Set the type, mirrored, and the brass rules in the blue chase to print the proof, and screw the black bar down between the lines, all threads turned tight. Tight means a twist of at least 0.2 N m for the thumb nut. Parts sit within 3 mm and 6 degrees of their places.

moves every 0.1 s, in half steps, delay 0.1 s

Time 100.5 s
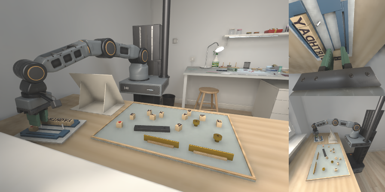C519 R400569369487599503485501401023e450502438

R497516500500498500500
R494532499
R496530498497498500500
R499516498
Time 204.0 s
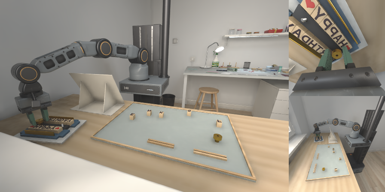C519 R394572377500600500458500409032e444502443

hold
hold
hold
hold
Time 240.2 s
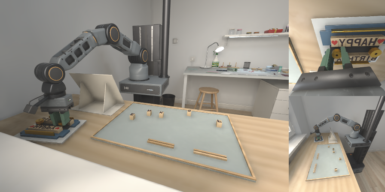C519 R419572373500600500402500520024e456486440

R500500500499610498500
R500500500499612498500
R500500500499612498500
R500500500499610498500
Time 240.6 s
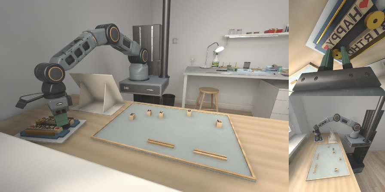C519 R419572373500600501451500587024e456486440

R500500500499608498500
R500500500497610500500
R500500500497612500500
R500500500497612500500
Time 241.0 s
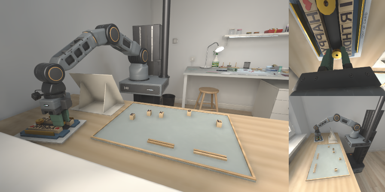C519 R419572373500600501522499598024e456486440

R500500500497610500500
R500500500497610500500
R500500500499612498500
R500500500500610500500
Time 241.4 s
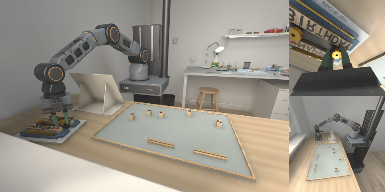C519 R419572374500600500592499539024e456486440

R500500500500602500500
R500500500500562500500
R500500500500522500500
hold
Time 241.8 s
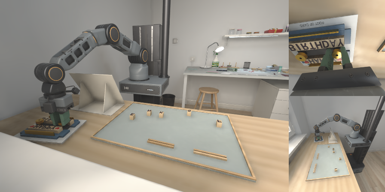C519 R419572374500600500600500491024e456486440

hold
R500500500500500500510
R500500500500500500508
hold
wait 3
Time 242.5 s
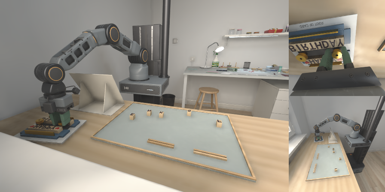C519 R419572374500600500600500490032e456486440

R500500500500492500500
R500500500500452500500
R500500500500410500500
R500500500500392500500
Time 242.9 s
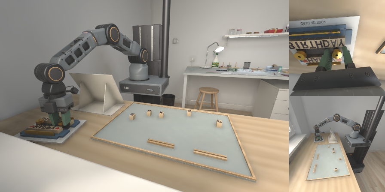C519 R419572374500600500599500516032e456486440

R500500500500388500500
R500500500500388500500
R500500500500388500500
R500500500500388500500
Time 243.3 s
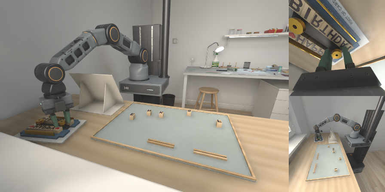C519 R419572373500600500553500585032e456486440

R500500500500388500500
R500500500500388500500
R500500500500388500500
R500500500500388500500
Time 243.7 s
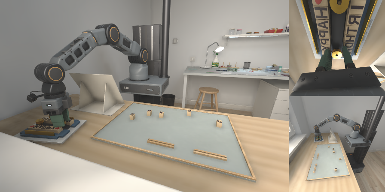C519 R419572373501600500481500598032e456486440

R500500500500388503500
R500500500500386503500
R500498500500388500500
R500498500500388500500
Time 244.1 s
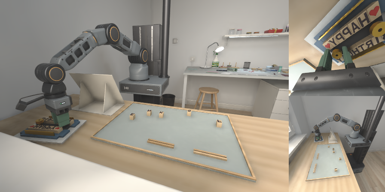C519 R419572373500600500408500540032e456485441

R500500500501390502500
R500500500501390502500
R500500500500388500500
R500500500500386500500
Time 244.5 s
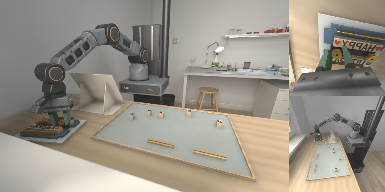C519 R419572373500600500409500458032e456486441

R500500500501386502500
R500500500501390502500
R500500500500396500468
R500500500500436500500
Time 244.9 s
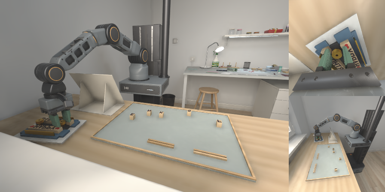C519 R419572373500600500472500404032e456486440

R500500500500478500500
R500500500
hold
hold
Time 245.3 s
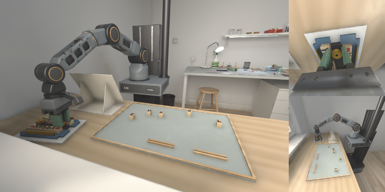C519 R419572373500600500491500400025e456486440

R500500500500508500500
R500500500500544500500
R500500500500582500500
R500500500500600500500
